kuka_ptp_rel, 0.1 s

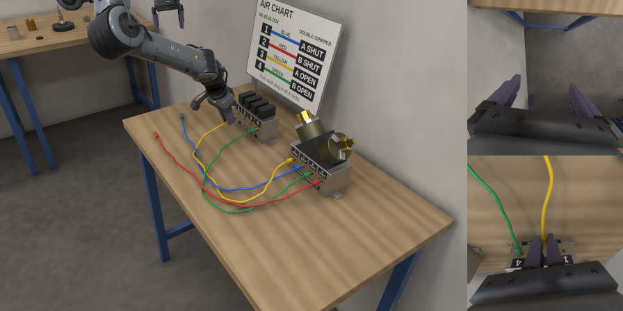R joints -22 46 -20 101 -26 -37 48, 306 -326 79, 32 11 -94, -31 95 0, 13. L joints -27 7 -13 133 0 -105 105, 258 190 252, 0 0 -100, -100 -1 0, 94. Torso joints 717. Base. Camera -106 -1330 747, 31 73 -61, 92 -40 -1

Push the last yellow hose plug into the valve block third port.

R: PTP_REL {A1 1.01, A2 -1.16, A3 0.20, A4 -2.24, A5 0.67, A6 0.30, A7 0.54}
R: GRIP(0.0)
